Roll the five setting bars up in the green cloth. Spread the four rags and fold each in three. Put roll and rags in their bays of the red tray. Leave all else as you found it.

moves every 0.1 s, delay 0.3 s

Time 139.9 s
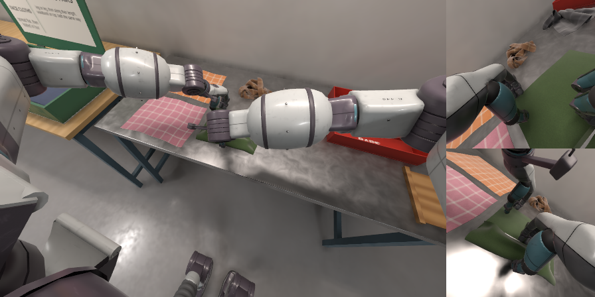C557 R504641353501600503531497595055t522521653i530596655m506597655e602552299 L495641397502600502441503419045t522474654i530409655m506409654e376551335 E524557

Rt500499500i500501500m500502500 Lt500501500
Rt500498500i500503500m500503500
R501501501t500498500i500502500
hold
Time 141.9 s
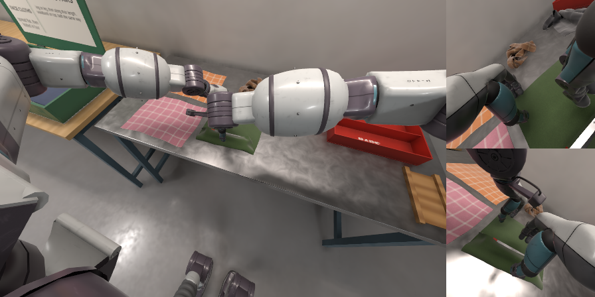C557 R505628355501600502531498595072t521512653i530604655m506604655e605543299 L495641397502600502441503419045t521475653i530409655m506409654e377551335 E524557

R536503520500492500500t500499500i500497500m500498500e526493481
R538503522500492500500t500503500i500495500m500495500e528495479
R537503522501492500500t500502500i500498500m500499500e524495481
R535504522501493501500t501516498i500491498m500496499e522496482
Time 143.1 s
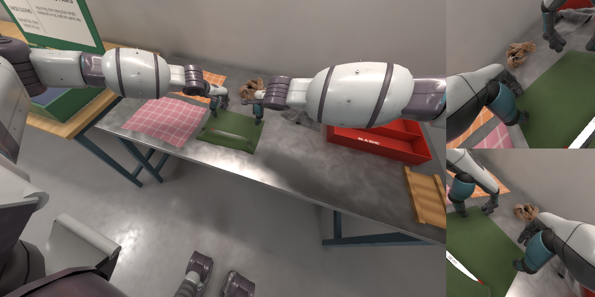C557 R539632377500600503507497600044t521526653i530590655m506591654e625539284 L495641397502600502441503419046t521475653i530409655m506409654e377552335 E524557

hold
hold
hold
hold
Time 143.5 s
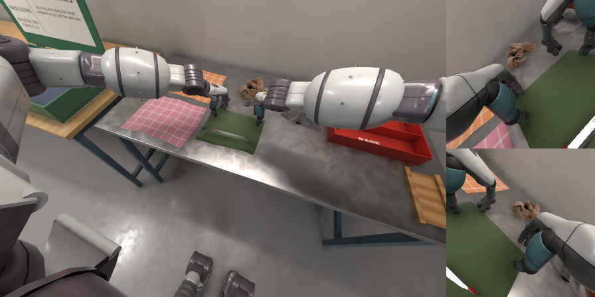C557 R541637380500600503507497600045t521525653i530591655m506591654e624541284 L495641397502600502441503419045t521475654i530409655m506409654e376551335 E524557

hold
hold
Lt500502500
hold
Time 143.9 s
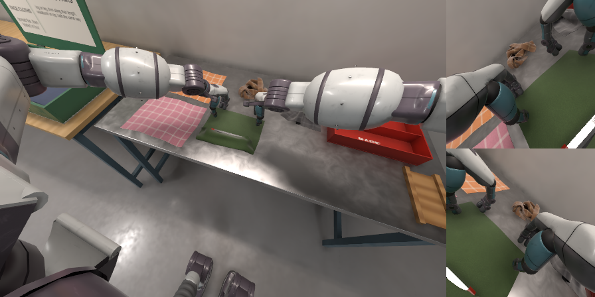C557 R541637381500600503507497600045t521525653i530591655m506591654e624541284 L495641397502600502441503419045t521475654i530409655m506409654e376551335 E524557

hold
R500504500
R500507499
R500511498
R500511498
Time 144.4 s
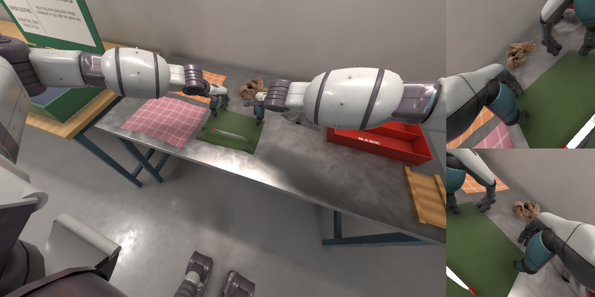C557 R541637381500600503507497600045t521525653i530591655m506591654e624541284 L495641397502600502441503419046t521475653i530409655m506409654e376551335 E524557

R500511498
R500508499
R500505499
hold
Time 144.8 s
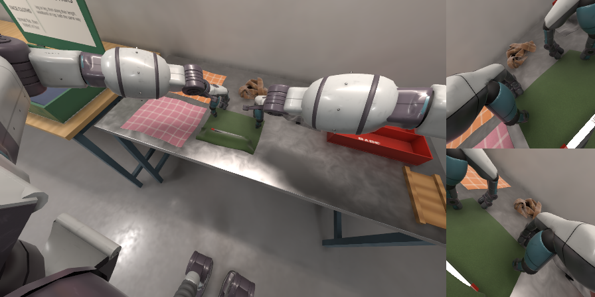C557 R541640380500600503507497600045t521525653i530591655m506591654e624544284 L495641397502600502441503419046t521475653i530409655m506409654e376551335 E524557

Rt501499500
hold
Rt501500500i500498500m500499500 Lt500499500i500502500m500502500
R500505500501500500500t501502500 L499505500t500497500i500503500m500501500
R500505499t501510499i500493499m500497499 L498505499t501490498i500506499m500503499
R500505498t502521496i500487497m500494498 L498505499t502481496i500512497m500506498
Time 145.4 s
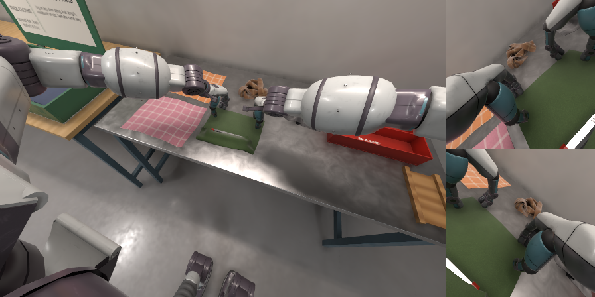C557 R541641379500600503507497600044t521527653i530591655m506591654e624545284 L495641397502600502441503419045t521475653i530409655m506409654e376551335 E524557

R500505498t503531492i500481495m500490497 L498505499t502479495i500512497m500507498
R500504499t503526492i500484496m500490498 Lt502476493i500515496m500509498
R500502499t501516495i500489497m500492499 L498502499t502480494i500513497m500509499
R500501498t500503500i500496500m500495500e500497500 L498502498t501487496m500507499
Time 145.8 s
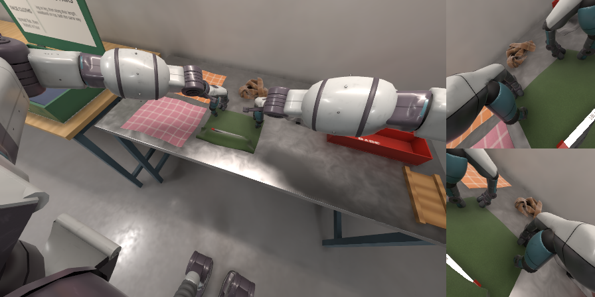C557 R541642378500600503507497600024t522539651i530581653m506587653e624545284 L495641396502600502441503419027t522463651i530418653m506414653e376552334 E524557

R500501497t499498502i500498501m500497501 L498501498t500495500m500505500
R500501497t499495503i500500501 L498501498t499501502i500502501
Rt499494503i500502501m500499501 L498501498t499505503i500501501m500501501
R500502498t500493503i500503501m500501501 L499501498t499506503i500500501
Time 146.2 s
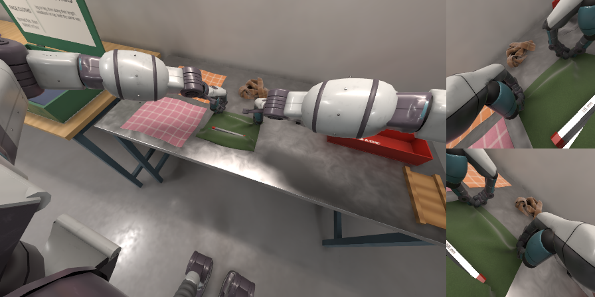C557 R541642377500600504507496600000t523556647i530570651m506577652e625545283 L494642396502600503441504419000t524443646i530430650m506424651e375552333 E524557

R500502498t499490504i500505502m500501502 L499502498t500507503i500500501m500500502
R500502497t499487504i500506503 L498502498t500507502i500498501m500499501
Rt499490503i500505502m500502501 Lt499511504i500494503m500498502
R500504498t499493502 L498503498t499507502i500495501
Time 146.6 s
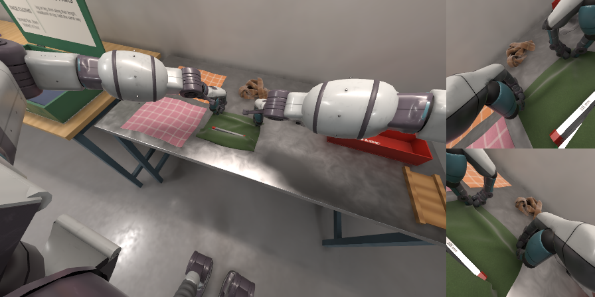C557 R541642377500600504507496600003t523551649i530572652m506577653e625545283 L494642395502600503441504419000t522448649i530430652m506425652e374552333 E524557

R500504498t500502500i500497499m500499500 Lt500500501i500499500m500500501
R500504497t501511497i500491497m500495499 L498504498t501490498i500506498m500503499
R500504497t502520493i500485495m500491497 Lt502483494i500512496m500506497
R500504498t503524490i499484493m500491496 L498504498t503476490i499516494m500509496
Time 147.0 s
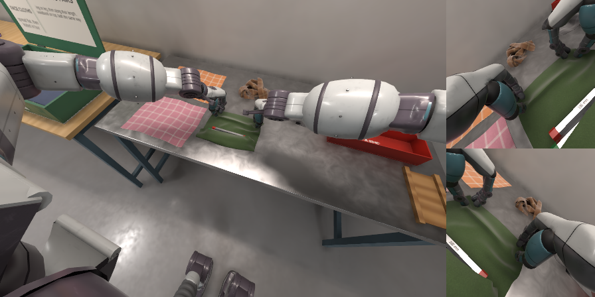C557 R541642376500600504507496600012t522545651i530577654m506579654e625545283 L493642394503600503441504419011t522455652i530425654m506424654e374552333 E524557

R500503498i499488495m500493497 Lt502480491i499513495
R500502498i499487495 L499502498i499512495
R501502498t503516493 L498502499i500513495m501504499
Rm501495499 Lt503484493i500514495m501505499
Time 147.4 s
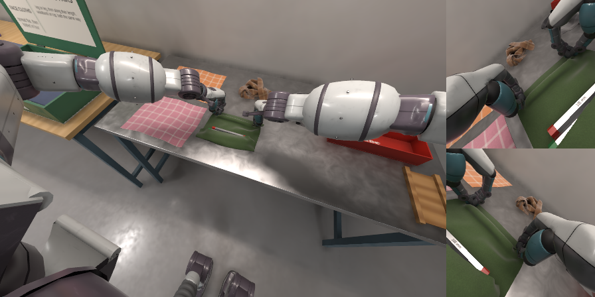C557 R541642375500600504507496600000t522557648i530569652m506571652e626545282 L493642393502600503441504419000t523444648i530432652m506429652e373552332 E524557

Rt503517493i500486495 L499502500
Ri500485494m500494498 Lt503483492i499515494m500505498
Rt503518492m500494498 Lt503482492i499516494m500506498
Ri500484494m500493498
hold
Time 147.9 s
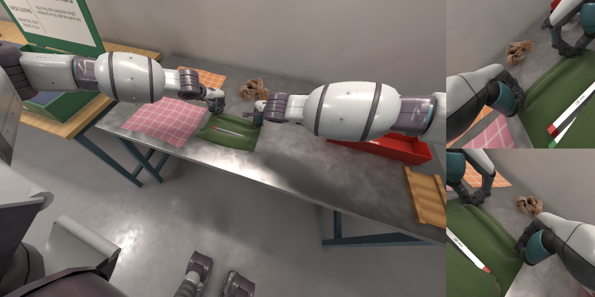C557 R541642374500600504507496600000t522557648i529569652m506571652e626546282 L492642393503600503441504419000t522443648i530431652m506431652e373552332 E524557

Rt503519492 Lt504481491i499516493m500506497
Rm501493497 Lt504480491
Rt503520491i499484493 Li499517493
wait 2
Lm501506498
hold
R500503500
R500501499 L499501500m501507497
R499498499 L499498500
R499495499 L499495499
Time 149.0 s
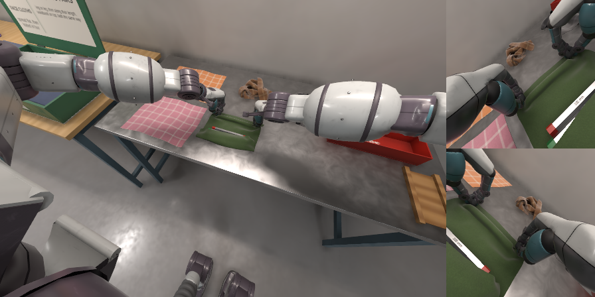C557 R541642374500600504507496600000t522557649i531568653m506570653e626546282 L492642393503600503441504419000t521443649i529432653m506432653e373552332 E524557

R500492499 L499492498m500507497
R500490498 L499490497
R499490497e501491500 L499490497
R498490496 L499490497t504479491e498494499
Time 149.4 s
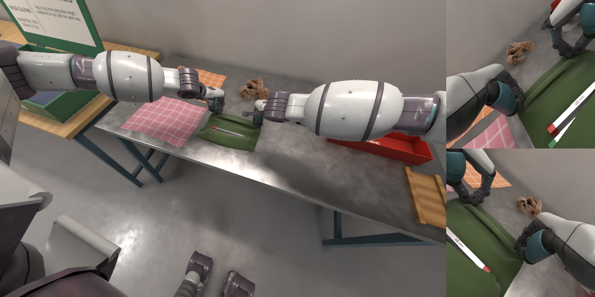C557 R541641373500600503507497600000t522557649i531568653m506570653e626545281 L492641392502600503441504419000t521443649i529432653m506432653e372551331 E524557

R498490495 L498490495e496491498
R498489493 L498489493e496494497
R497489491 L497489491t504479490i500518492e495496496
R497488491 L497488491i500519492m501508497
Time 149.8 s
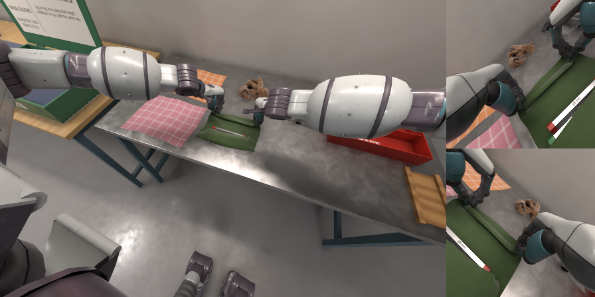C557 R540637372500600504507496600000t522557649i531568653m506570653e627542281 L492637391502600503441504419000t521443649i529432653m506432653e371550330 E524557

R496489491 L496488491
R497490491 L497490491
R497491491 L497492491t504478490m500508496
R498493494 L497494493
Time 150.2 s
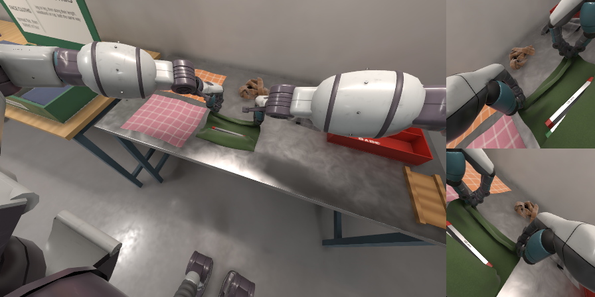C557 R539632369500600504507496600000t522557649i531568653m506570653e628539280 L490632388502600503441504419000t521443650i529432654m506432653e368547328 E524557

R498495496 L498495495
hold
R500499499
hold
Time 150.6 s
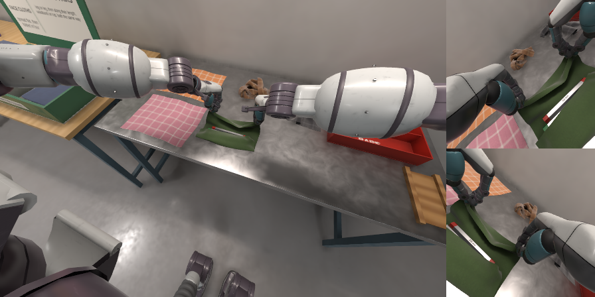C557 R538628365500600504507496600000t522557649i531568653m506570653e630537279 L489628384502600503441504419000t521443650i529432654m506432653e366546326 E524557

hold
hold
hold
hold
hold
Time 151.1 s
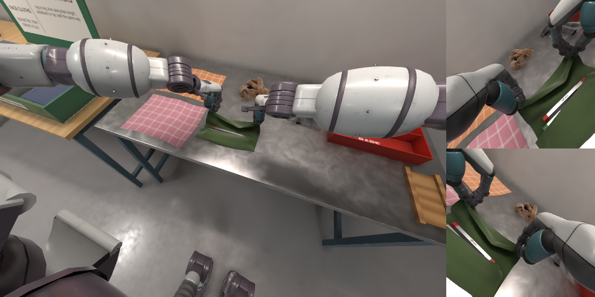C557 R538628365500600503507497600000t522557649i531568653m506570653e630537278 L489627384502600503441504419000t521443650i529432654m505432653e365546326 E524557

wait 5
R500499498501500500500 L499498497501500500500
R499497495 L497497494
R499495492502500499500e503496497 L495495491502500499500
R499494490503500499500e504495496 L494494489503500499500
R498493489503500499500 L493494488503500499500
R498494488503500499500 L494494486503500499500
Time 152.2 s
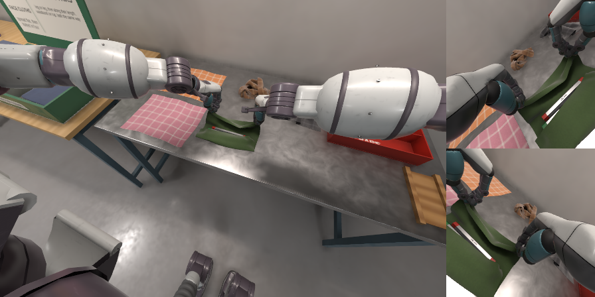C557 R538627364500600504507496600000t522557649i531568653m506570653e630537278 L488627382502600504441504419000t521443650i529432654m505432653e364546325 E524557

R499494488504500498500 L493494486504500499500
R499495487504500498500 L493495486504500499500
R498496487503500499500 L493497486503500499500
R497498488503500499500e502499498 L494498487503500498500
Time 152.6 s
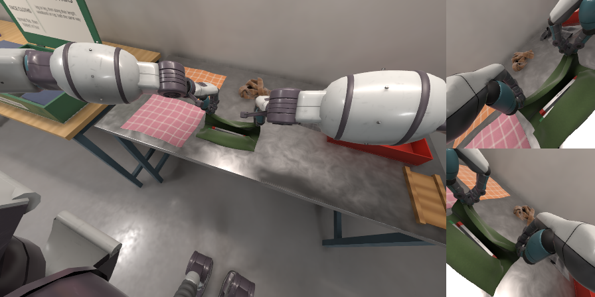C557 R537624359502600509507490599000t522557649i531568653m506570653e632536276 L486624377504600509442510419000t521443650i529432654m505432653e360545321 E524557

R496500488504500498500 L494500488504500498500
R496500488504500498500 L494501488504500499500
R496502487504500498500 L494502487505500499500
R497503487505500498500 L495502487505500498500
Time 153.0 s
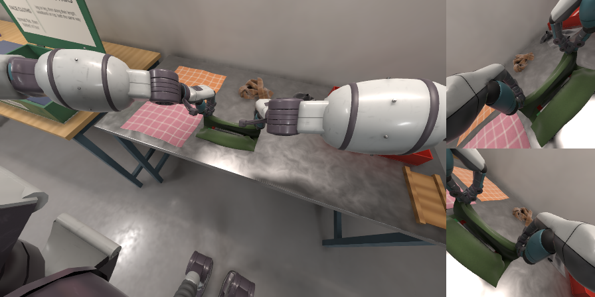C557 R536623354504599515506485599000t522557649i531568653m506570653e633536274 L483623372506599514442515420000t521443650i529432654m505432653e355545316 E524557

R496504486505500498500 L494503487505500498500
R496504487505500498500e500508500 L494504488505500498500
R496504488506500498500e497508502 L494504488505500498500
R495504488506500498500 L495505488505500498500
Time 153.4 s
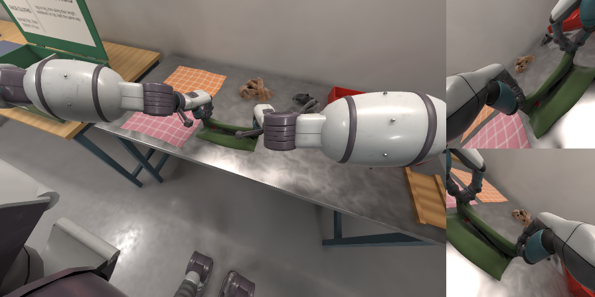C557 R535623349507597522506478597000t522557649i531568653m506570653e634539274 L481623367509597521442522421000t521443650i529432654m505432653e352546311 E524557

R496505488505500498500 L496505489505500498500
R496505489504500498500 L496505490505500499500
R497506490504500498500 L496506491505500499500
R497507491504500498500m500492496 L496506491505500498500
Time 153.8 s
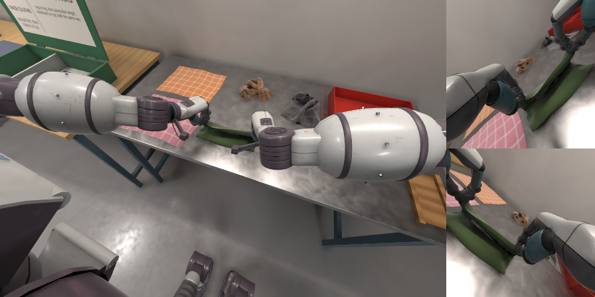C557 R533625344509595530505470595000t522557649i531568653m506570653e634543274 L479625362511595528443530423000t521443650i529432654m505433653e349546307 E524557

R497508491505500499500e496511502 L496508491504500498500
R496509491505500499500e495512503 L496509492504500498500
R497510492505500498500e495513503 L497511492505500499500
R498511492504501498500e494514503 L497511492505500499500
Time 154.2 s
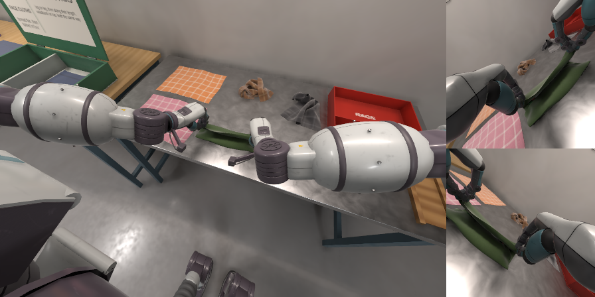C557 R532627340511593535504464593000t522557649i531568653m506570653e633548274 L477627358514593535444536426000t521443650i529432654m505433653e347547304 E524557

R498510493504501498500e495513503 L497510492504500498500
R497511492504500498500e495513503 L497510493504500498500
R497510493504500499500e496512502 L498510493504500499500
R498508495503500499500 L498508494503500499500
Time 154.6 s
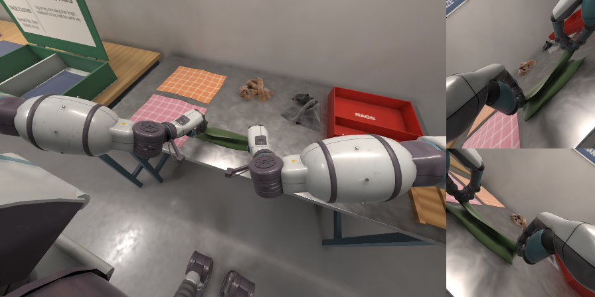C557 R531631338513590541504458591000t522557649i531568653m506570653e631553275 L476631356515590541444542428000t521443650i529432654m505433653e347549304 E524557

R499507496502500499500i498483493 L498506496502500499500
R499505497502500499500 L499505497
L500503498501500500500
R500501499t504520491m501492497
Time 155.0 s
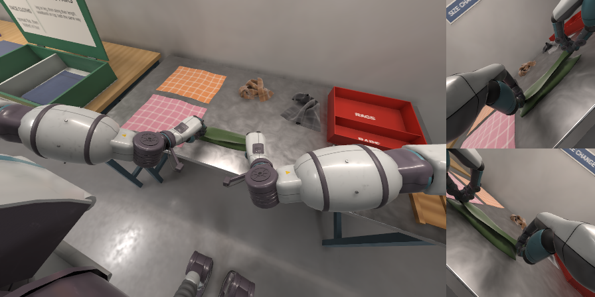C557 R530635335515588546503453588000t522557649i531568653m506570653e629558276 L476635353517587545445547430000t521443650i529432654m505433653e347550303 E524557

hold
L499500500
Rt504521490
Ri500482493m500492496
hold
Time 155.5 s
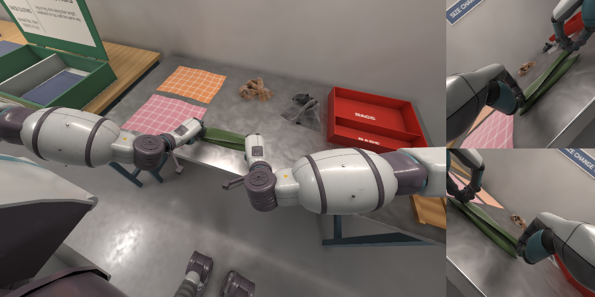C557 R530636334516587547502452588000t521557650i529569653m506570653e628560276 L475636352518587547446548431000t521443650i529432654m505433653e347551303 E524557

hold
Rt504522490m501491496
hold
hold
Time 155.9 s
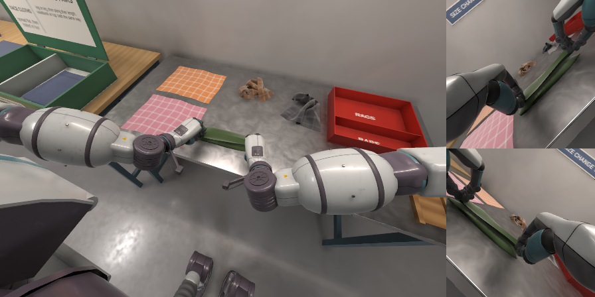C557 R530636334516587547502452588000t521557650i531568654m505569653e628560276 L475636352518587547446548431000t521443650i529432654m505433653e347551303 E524557

R500501499501500500500i498482492 L500501499501500500500
R499502498502500499500 L499502498502500499500
R499504496503500499500 L498503496503500499500
R498504496503500499500 L498504496503500499500
R498504495504500499500 L498505496504500499500
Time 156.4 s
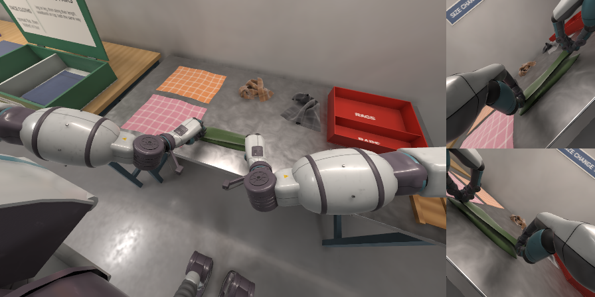C557 R530636334516587547502452587000t522557650i531568654m506569654e628560276 L475636352518587547446548431000t521443650i529432654m505433653e347551303 E524557

R498504495504500498500 L498505496504499499500
R498505495504500498500 L498505495504499498500
R498505495504501498500e498517497 L498505495504500498500
R499505495504501499500e500522492 L497505494504500499500
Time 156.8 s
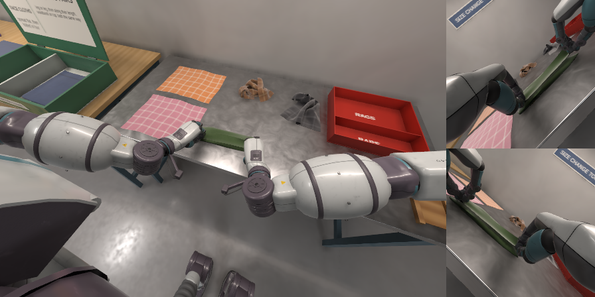C557 R530638333517584552502447585000t522557650i530568654m506569654e627563276 L475638351519584551446552434000t521443650i529431654m505433653e347553303 E524557

R499505495504500499500e501521490 L498505495504500499500e503503503
R499504496504500499500e501518491 L499504496504500499500
R499503496504500499500e501517491 L499503497504500499500
R499503497503500499500e501516491 L498504497
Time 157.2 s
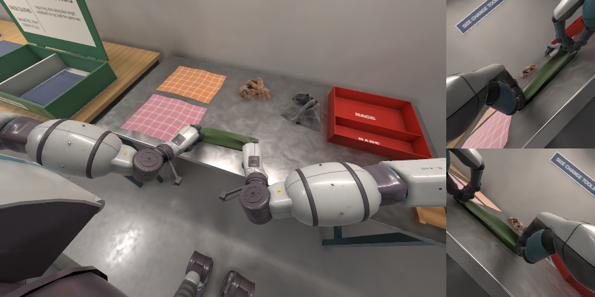C557 R529639331519580556501443582000t522557650i530568654m506569654e626570275 L474639349521580556448557437000t521443650i529431654m505433653e347554303 E524557

R499502498e502512492 L499502499501500499500
Re501506495 L499501499
hold
hold
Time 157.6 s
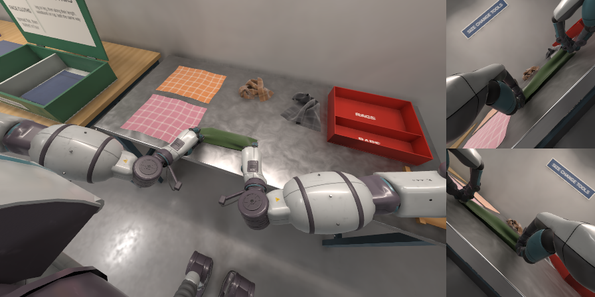C557 R528640329520577560500439579000t522557650i530568654m506569654e627577271 L473640347522577560449561440000t521443650i529431654m505433653e348556304 E524557

hold
hold
hold
hold
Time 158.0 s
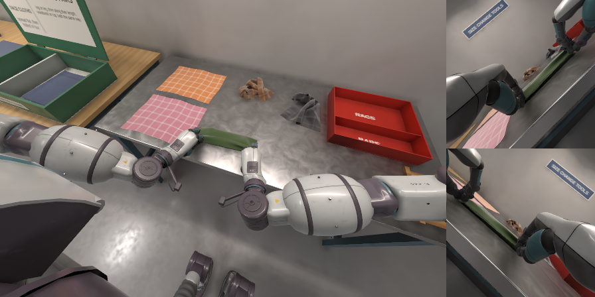C557 R528641329520577561499438579000t522557650i530568654m506569654e627579270 L473641347523577560449562440000t521443650i529431654m505433653e348556304 E524557

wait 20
Rt503519491i499484493m501492496e502504496 L500500501t504482492i500517493m501506497
R501499501t501506498i499492497m500496499e503507493 L501500501t502495498i501509497m501502499
R501499502t500490502i499503500m500503500e502505495 L501499502t501511502i501498500m500495501
R500498502t500488503i499503501m500502501e501501498 Lt500512503i501498500m500497501
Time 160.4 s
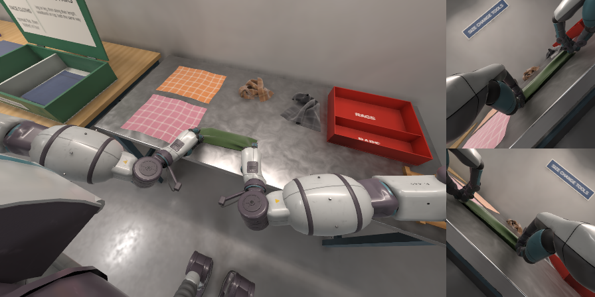C557 R528641329520577561499438579000t522557650i530568654m506569654e627578270 L473641347523577560449562440000t521443650i529431654m505433653e348556304 E524557

Rt500484503i500507501m500506501 L501499501t500516503i500494500m500493501
R500499501t500492502i500503501m500502501 L501499501t500508502i500496501m500497501
R500499502t500494500i500505500m500504500 L501499501t500508501i500495501m500495501
Rt500493500i500506500m500506500 L501499501t500511500i500494500m500494500
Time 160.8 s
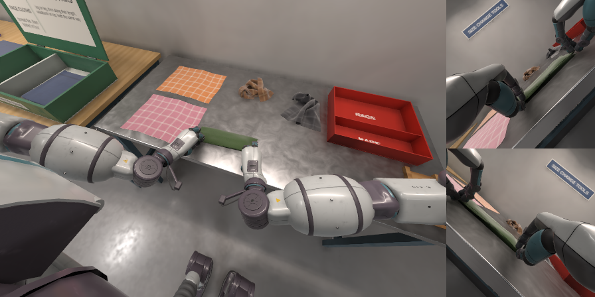C557 R528640330520577561499438579002t521548652i530570654m506571654e628580268 L473640348522577560449562440002t521452652i530430654m506429654e348556304 E524557

R500498498 L499498499t500511501i500495500
R501496494 L496497496t500511501
R501494491i500501500 L493495494t501509501m500499500
R501493489e505507490 L492494493
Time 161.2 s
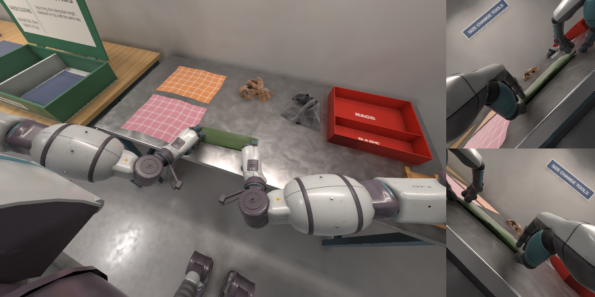C557 R528640330520577561500438579016t521540653i530577655m506577654e628580268 L474640348523577560449562440016t521459652i530423654m506423655e348556304 E524557

R501493489e506510486 L492492493
R502493489e506509486 L492491494t500497500
R502490492 L493490496t500495500
R501491494t500499500i500501500m500502500 L493492498t500499500i500496500m500496500
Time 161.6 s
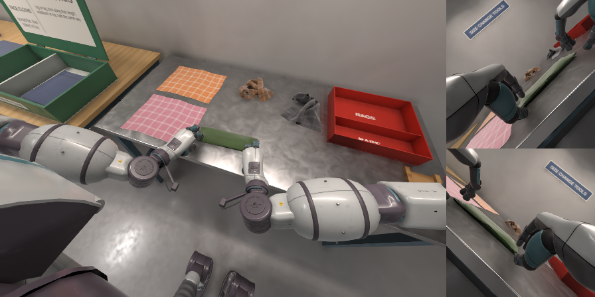C557 R529637326520577560499438579022t521536653i530579655m506579655e629580266 L471637346522577560449561440027t522469653i530421655m506421654e346553302 E524557

R500488498499500501500t500495500i500505500m500505500 L493491502500500501500t499504500i500492500m500493500
R499486501496501503500t500492500i500508500m500508500 L492491506498500501500t499509500i500490500m500490500
R499483503493501505500t500490500i500511500m500510500e504489502 L492490510496501502500t500510500i500489500m500489500
R498481503491502507500t500489500i500511500m500511500e505487502 L492489512494502503500
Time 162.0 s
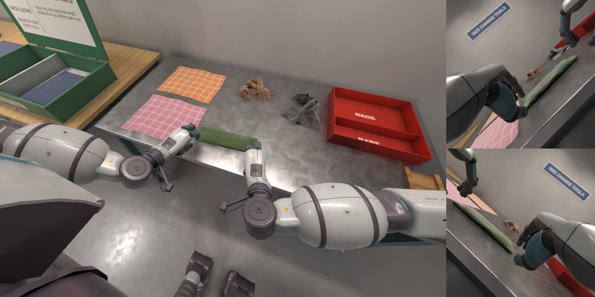C557 R529634323520577561499438579023t521536653i530579655m506579655e631583262 L468634344522577560449562440025t522465653i530421655m506420654e343550298 E524557

R497480504489502509500t500488500i500511500m500512500e505486501 L491487515492502503500m500496500
R497481505488502509500t500488500i500511500m500512500e505487501 L490487517490502504500t500502500
R497485504489502508500t500488500i500511500m500511500e503489503 L489487520489502505500
R496489504490502507500t500488500i500512500m500511500e501491504 L489486522489502505500
